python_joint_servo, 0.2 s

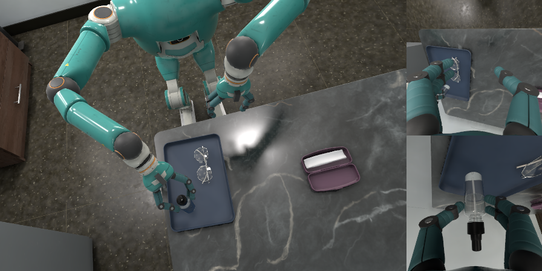R joints 127 58 -82 73 89 -49 -74, 776 -92 75, 57 36 -74, -53 85 1, 37, tips 0 -27 145, 12 26 147, -12 28 147. L joints 155 63 -99 86 -54 84 139, 563 105 162, 0 -20 -98, 5 98 -20, 75, tips 0 46 146, 12 -45 147, -12 -45 146. Torso joints 238. Camera 980 51 893, -43 -4 -90, 21 97 -15
right.servo_j([2.225, 1.004, -1.429, 1.277, 1.553, -0.847, -1.298])
right.gripper.move(0.037)
right.move_thumb(0.000, -0.027, 0.145)
right.move_index(0.012, 0.026, 0.147)
right.move_middle(-0.012, 0.028, 0.147)
left.servo_j([2.709, 1.106, -1.730, 1.494, -0.939, 1.470, 2.421])
left.gripper.move(0.075)
left.move_thumb(0.000, 0.046, 0.146)
left.move_index(0.012, -0.045, 0.147)
left.move_middle(-0.012, -0.045, 0.146)
torso.move(0.238)

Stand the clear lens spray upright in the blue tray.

right.gripper.move(0.052)
right.move_thumb(0.000, -0.036, 0.145)
right.move_index(0.012, 0.035, 0.147)
right.move_middle(-0.012, 0.036, 0.147)
left.move_thumb(0.000, 0.047, 0.146)
left.move_index(0.012, -0.046, 0.147)
left.move_middle(-0.012, -0.046, 0.146)
